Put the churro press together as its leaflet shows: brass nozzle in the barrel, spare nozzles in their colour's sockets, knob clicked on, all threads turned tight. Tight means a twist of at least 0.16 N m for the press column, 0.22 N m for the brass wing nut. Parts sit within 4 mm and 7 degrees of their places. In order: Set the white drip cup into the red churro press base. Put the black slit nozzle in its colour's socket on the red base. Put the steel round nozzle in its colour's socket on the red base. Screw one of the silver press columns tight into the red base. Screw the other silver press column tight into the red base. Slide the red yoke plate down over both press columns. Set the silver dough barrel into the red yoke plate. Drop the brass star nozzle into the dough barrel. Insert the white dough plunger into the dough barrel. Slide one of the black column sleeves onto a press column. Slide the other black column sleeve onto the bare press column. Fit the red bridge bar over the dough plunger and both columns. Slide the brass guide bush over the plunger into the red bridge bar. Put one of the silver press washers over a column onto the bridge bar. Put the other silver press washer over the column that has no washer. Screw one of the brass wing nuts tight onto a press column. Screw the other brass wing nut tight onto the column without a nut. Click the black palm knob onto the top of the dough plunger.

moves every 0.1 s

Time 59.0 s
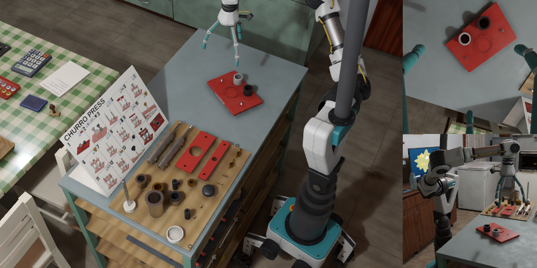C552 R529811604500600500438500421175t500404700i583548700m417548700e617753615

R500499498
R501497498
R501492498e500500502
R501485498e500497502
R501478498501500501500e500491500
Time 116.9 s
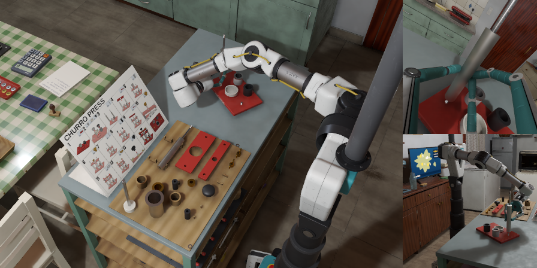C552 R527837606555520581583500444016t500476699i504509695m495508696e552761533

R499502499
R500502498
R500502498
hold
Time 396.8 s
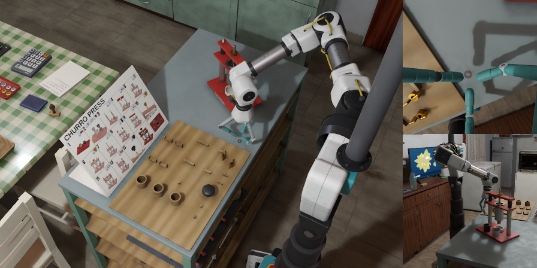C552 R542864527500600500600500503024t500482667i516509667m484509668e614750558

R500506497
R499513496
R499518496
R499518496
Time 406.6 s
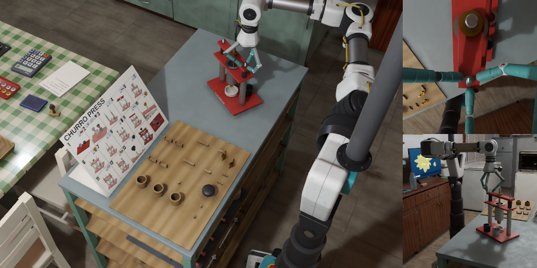C552 R546811572500600500600500503024t500482667i516509668m484509668e634739555

R501487499
R501483498
R501483498
R500487498
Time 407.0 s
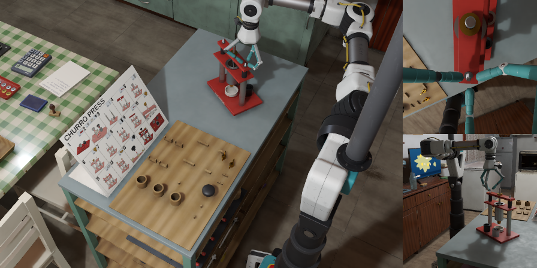C552 R546806572500600500600500503024t500482667i516509668m484509668e634739555

hold
hold
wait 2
Rt500497504i502502503m498502503
Rt500480519i516509518m484509518
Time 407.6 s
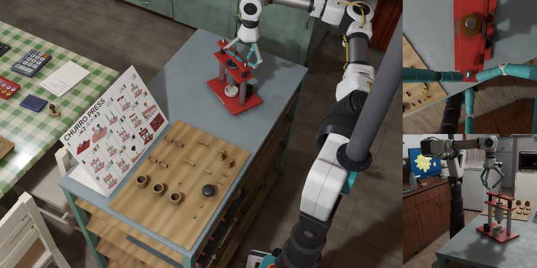C552 R546805573500600500600500503025t500481668i516510669m483510669e634738555

Rt500452530i540523530m460523530
Rt500437524i550528525m451528525
Rt500451510i540523511m460523511
Ri526515501m474515501
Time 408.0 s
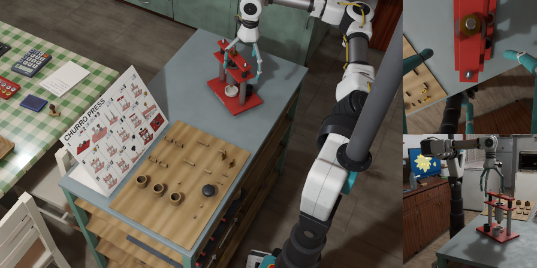C552 R546805573500600500600500503155t500412700i571541701m429541701e634738555

Rt500492499
Ri505503499m495503499
hold
R502497495500499500500t500506500i495498500m505497500
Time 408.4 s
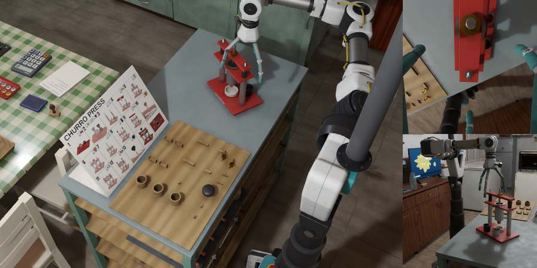C552 R546805572500600500600500503175t500404699i583548700m417548700e634738555

R504493488500496500500t500511500i490495500m510495500
R508495476500494500500t500512500i490494500m510495500
R513504462500492500500t500512500i491494500m509495500
R517515450500492500500t500512500i491494500m509494500
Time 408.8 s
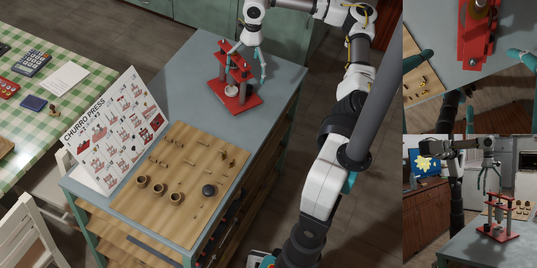C552 R549805565500600500599500510146t500422700i569540700m431540700e636739555

R520524442500491500500t500512500i491495500m509494500
R521529438500491500500t500512500i491495500m509495500
R521531435500490500500t500512500i490495500m509495500
R516532434499490500500t500512500i490495500m509495500
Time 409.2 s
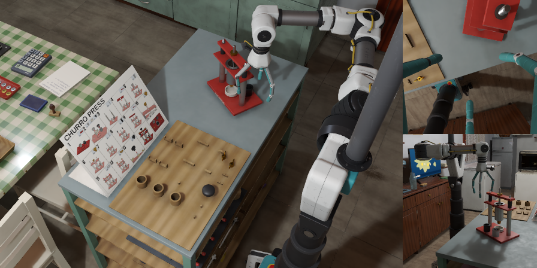C552 R555815545500600501598500520116t500438700i557533700m443533700e643743553

R509533434499489500500t500512500i490495500m509495500e501502499
R499534435499489500500t500512500i490494500m509495500e484498504
R488534436499489500500t500512500i490494500m510494500e468495508
R478534438499489500500t500512500i490494500m510494500e451494510
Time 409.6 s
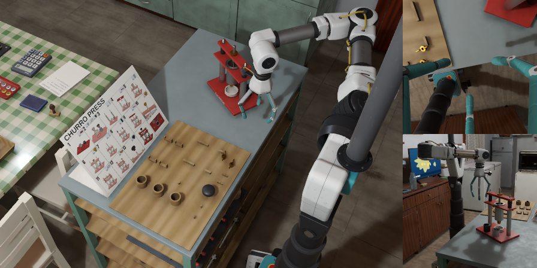C552 R554826525500600501595500532085t500455700i544525700m455526700e638743554

R469533441499489500500t500512500i490494500m510494500e435492509
R464532444499490500500t500512500i490494500m510494500
R460531446500490500500t500512500i490494500m511494500
R460532448500490501500t500512500i489494500m511494500
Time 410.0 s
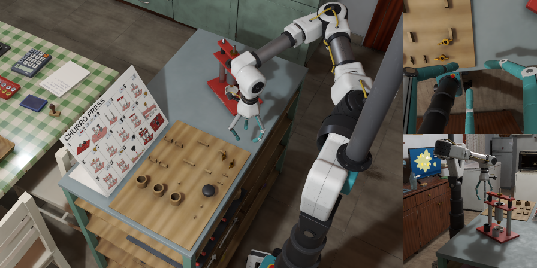C552 R543837507501600500590499543054t500472700i530518700m469518700e614740557

R461533450500490501500t500506500i489494500m511494500e425508492
R468534459499492501500t500505500i490494500m511494500e439510490
R479534471t500506498i495497498m506497498e457513491
R489528484t500502500i498499500m502499500e478512495
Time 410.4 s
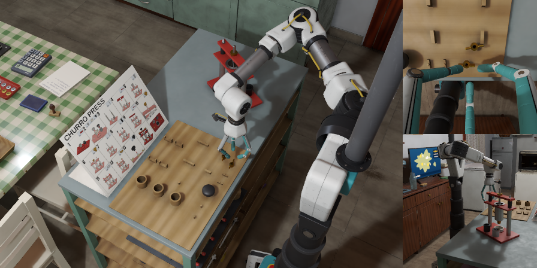C552 R532849495501600500586499551031t500480699i519512699m480512699e590743554

R497517492t500501500i497498500m503498500e494511499
R500507497t500504499i492495498m508495498e502506501
Rt500501500i499499500m501499500
Rt500498501
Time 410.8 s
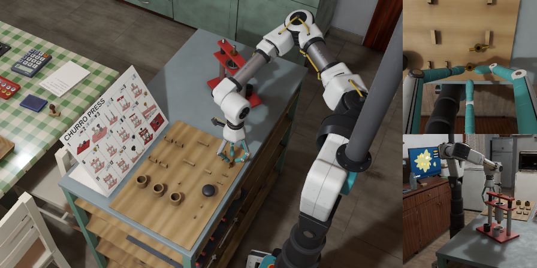C552 R532852494500600500586500551024t500481699i516509699m484509699e588745554

hold
R500500499t500498500
R500505498i501501500
R500511498501501500500
R500517498501502500500
